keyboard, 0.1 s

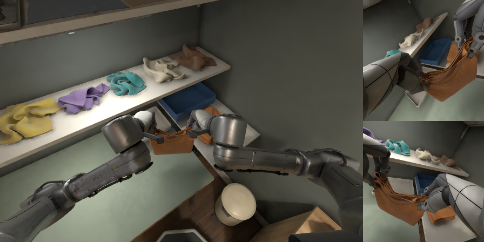R 33 497 370, -31 94 10, -11 -14 98, 1, tips 16 38 136, 26 55 136, 6 56 137, -11 51 132. L -112 496 362, 5 99 15, -5 15 -99, 3, tips 16 -36 136, 24 -55 136, 7 -56 137, -11 -52 132. Base. Camera 1623, 0 76 65, 100 0 0

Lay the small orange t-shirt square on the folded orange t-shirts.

R> x1 L> x3 B 4 -2 -0.6
